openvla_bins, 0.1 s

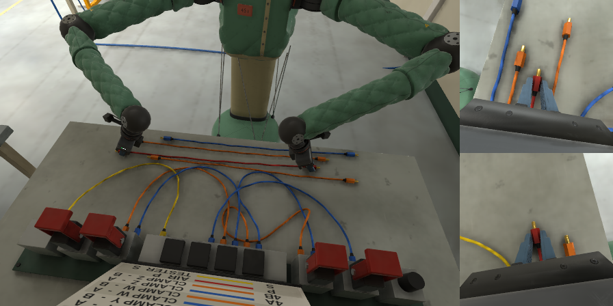R -401 -10 929, -50 47 73, 10 -80 59, 17. L 295 47 895, 49 55 67, -9 80 -59, 17. Base. Camera 764, 1 -59 -81

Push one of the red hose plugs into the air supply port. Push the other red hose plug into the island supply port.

131 127 121 128 126 125 0 128 127 121 128 130 131 0 128 128 128
